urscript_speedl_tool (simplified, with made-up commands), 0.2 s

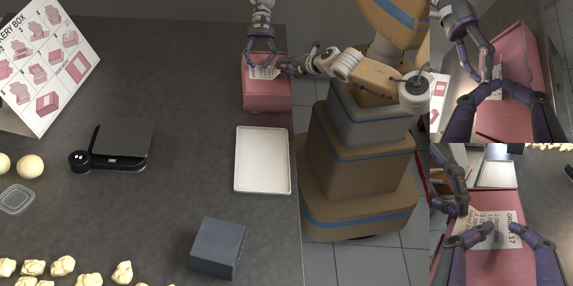R 163 1022 1344, -6 53 -85, -100 0 7, 22, tips 0 -19 146, 0 19 146. L 231 1012 1312, -52 58 62, 74 67 0, 0, tips 0 8 146, 0 -6 146. Base. Camera 1114, 1 72 69, 100 -2 0

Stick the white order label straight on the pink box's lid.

right: speedl(in_tool([-0.023, -0.004, 0.064, 0.00, 0.00, 0.00]), a=5)
right: rq_move(211)
right: set_thumb([0.000, 0.000, 0.000])
right: set_index([0.000, 0.000, 0.000])
left: speedl(in_tool([-0.001, 0.001, -0.002, 0.00, 0.00, 0.00]), a=5)
left: rq_move(254)
left: set_thumb([0.000, 0.000, 0.000])
left: set_index([0.000, 0.000, 0.000])
set_base([0.000, 0.000, 0.00])
